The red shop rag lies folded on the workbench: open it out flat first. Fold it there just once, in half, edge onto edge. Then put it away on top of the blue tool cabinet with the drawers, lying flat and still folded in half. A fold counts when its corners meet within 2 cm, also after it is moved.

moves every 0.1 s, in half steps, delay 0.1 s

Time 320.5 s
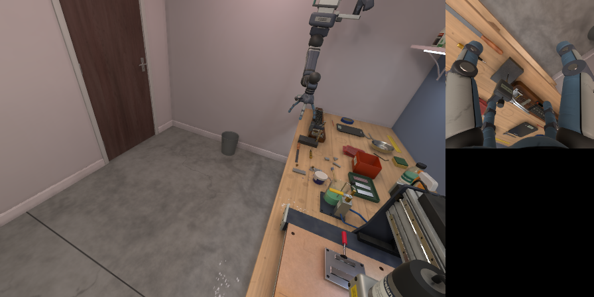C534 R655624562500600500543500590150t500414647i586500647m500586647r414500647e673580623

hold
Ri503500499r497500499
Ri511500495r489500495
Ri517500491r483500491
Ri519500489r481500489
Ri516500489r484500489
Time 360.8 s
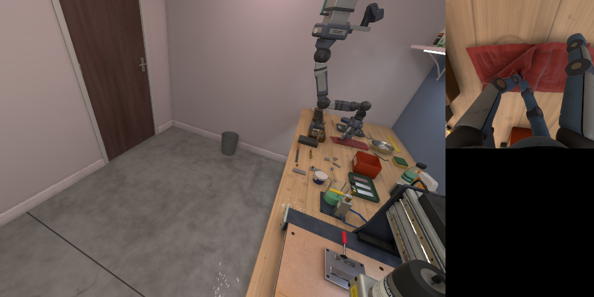C534 R767664567499600500545501411000t500492649i598500641m501508652r405500643e708611596

R506504438498566500500i495500502
R500504432498566500500i496500502r502500501
R490504430500564500500
R476506427500562500500i497500501
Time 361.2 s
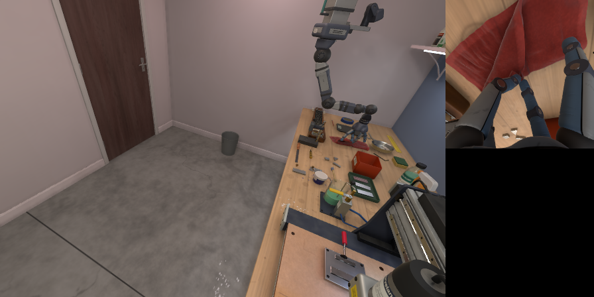C534 R768665553500600500496500400000t500492649i592500644m501508652r410500645e712608589

R464506431498558500500
R454504435498554500500
R445504443500548500500
R437504450500542500500
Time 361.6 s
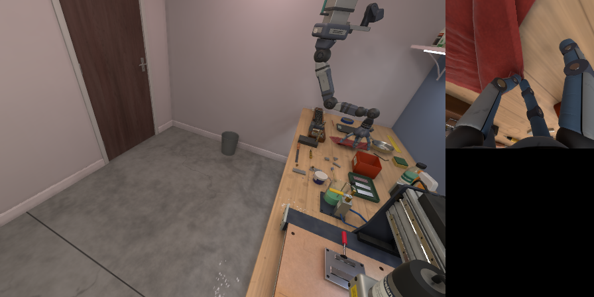C534 R761666537500600500452500412000t500492649i589500645m502508652r411500645e711606582

R431506462498536500500
R429504472498528500500
R434504482500520500500
R448502491500512500500
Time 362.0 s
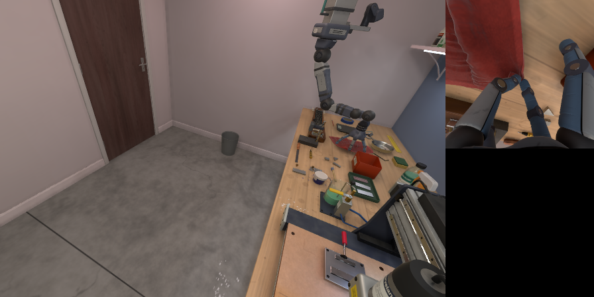C534 R746667528500600500429500429000t500492649i589500645m502508652r411500645e704608580

R468502497
R486502500
R498500498500500502500
hold
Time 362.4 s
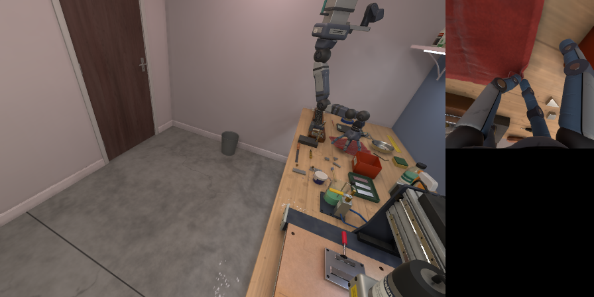C534 R738667527501600500426500433000t500492649i589500645m502508652r411500645e699610582

hold
hold
Rt500511493i503500499m498482490r497500499
Rt500500496i512500494m498495494r488500494
Rt500486499i516500491m498510495r482500490
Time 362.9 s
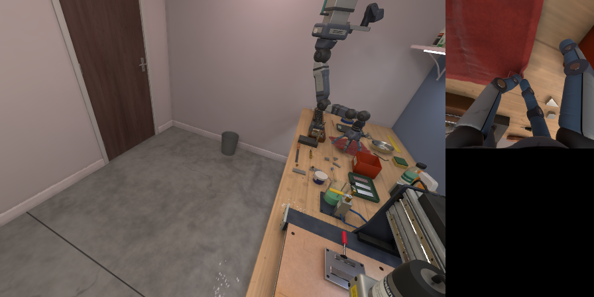C534 R738667527500600500426500433000t500492649i590500645m502508652r410500645e700610581

Rt500484499i517500489m498515496r486500492
Rt500485500i514500490m498517497r488500491
Rt500494499i510500492m500511499
Ri506500495m500504500r494500494
